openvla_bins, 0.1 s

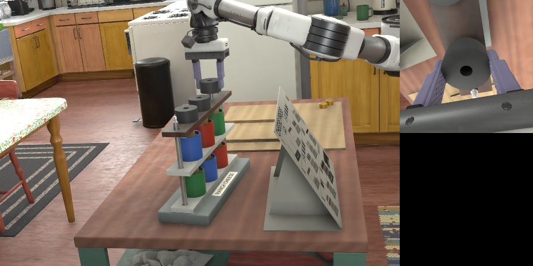R 28 -134 1540, 10 94 32, -94 -2 35, 52. Base. Camera 1501, -10 -94 -31

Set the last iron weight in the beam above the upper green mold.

128 130 129 128 128 128 118 128 128 128
